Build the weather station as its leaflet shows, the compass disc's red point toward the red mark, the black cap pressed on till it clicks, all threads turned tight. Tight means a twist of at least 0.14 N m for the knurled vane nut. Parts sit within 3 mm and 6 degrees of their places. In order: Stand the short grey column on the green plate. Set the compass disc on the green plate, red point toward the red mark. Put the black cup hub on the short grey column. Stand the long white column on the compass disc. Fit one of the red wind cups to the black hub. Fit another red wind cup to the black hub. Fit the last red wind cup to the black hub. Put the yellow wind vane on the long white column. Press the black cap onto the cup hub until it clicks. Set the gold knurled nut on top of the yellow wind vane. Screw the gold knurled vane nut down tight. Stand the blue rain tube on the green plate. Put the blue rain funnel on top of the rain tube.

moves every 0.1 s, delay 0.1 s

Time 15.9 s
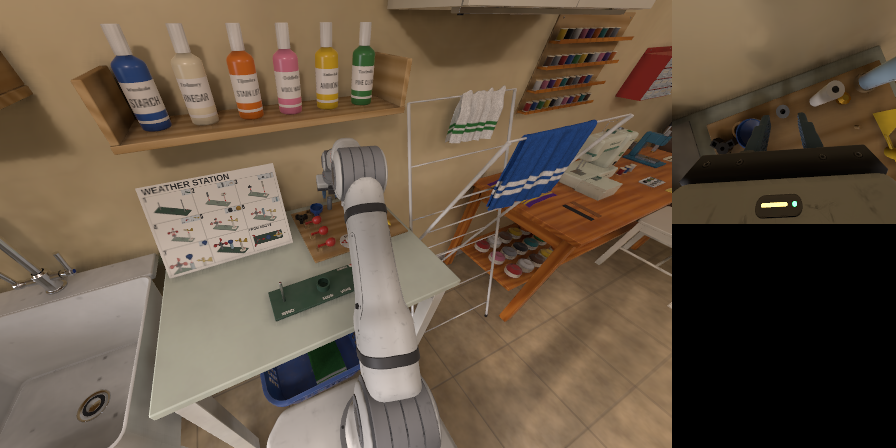C540 R490644466493589544599500515039e507557355

R498523509
R498522511
R498518508
R499512506
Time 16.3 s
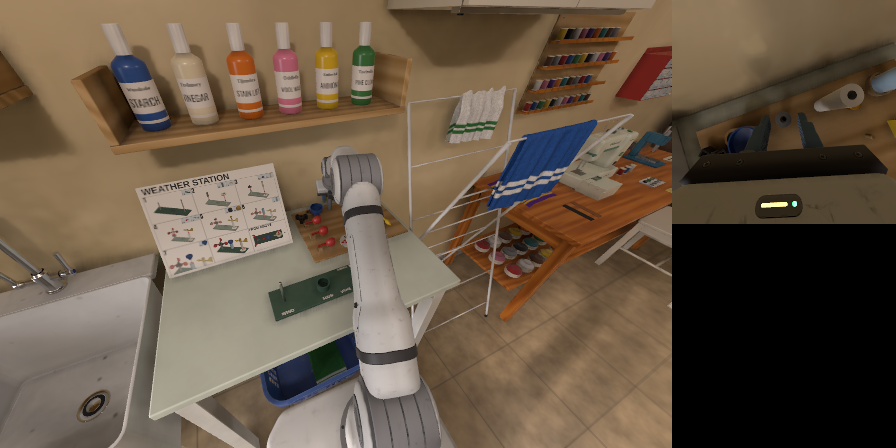C540 R489653469493590544599500516039e507563359

hold
R500501500
hold
R500499500500500500461
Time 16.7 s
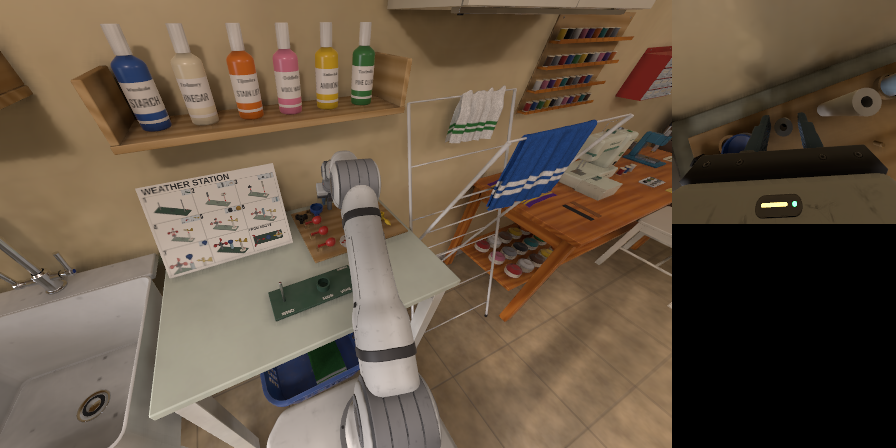C540 R489656471493589544599500516039e506566361

hold
hold
hold
hold
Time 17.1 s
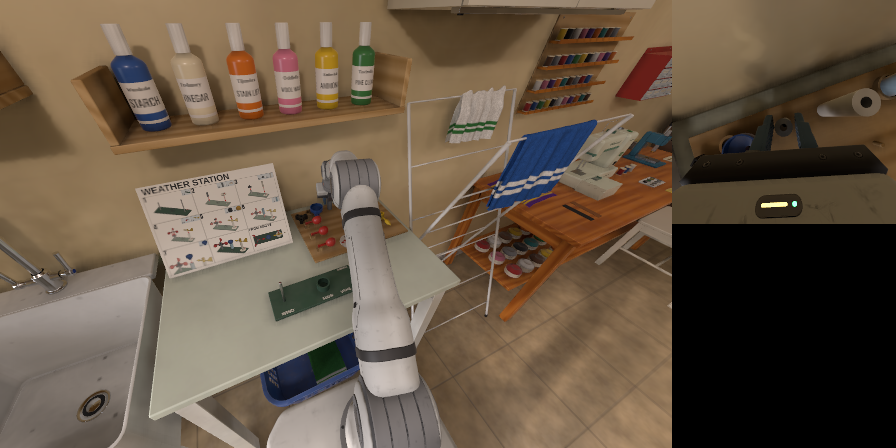C540 R489656471493589544599500516025e506566361

hold
hold
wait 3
R500493500
R500485498
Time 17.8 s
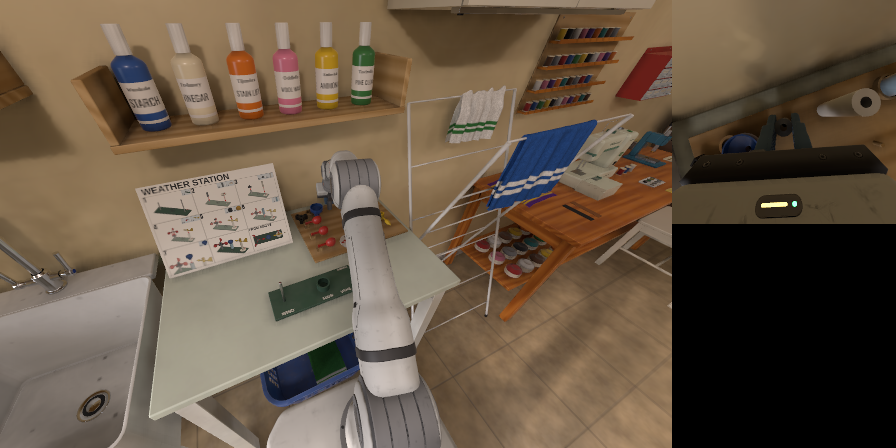C540 R489656471493590544599500516020e506566361

R498474492500497500500
R495467484500494500500
R491467469500491500500
R487473456500489500500
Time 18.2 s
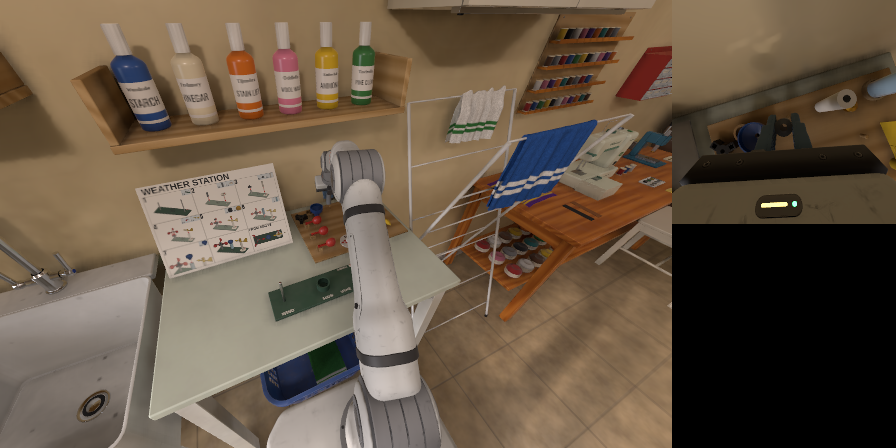C540 R487644466491589544598500522020e507559356

R486479449499487500500
R485483448499485500500
R485487448499484500500
R485490448499483500500
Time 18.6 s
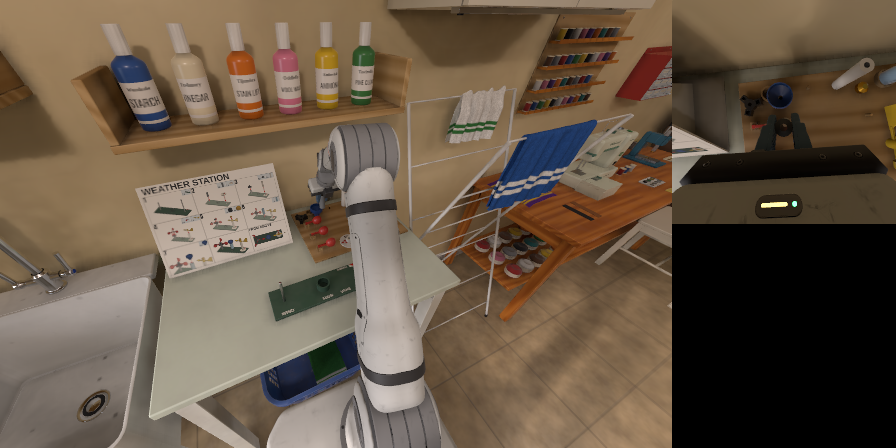C540 R481635444482589541591499541020e507542340

R485491448499482500500
R485492448499482500500
R484493448499482500500
R484494448499482500500
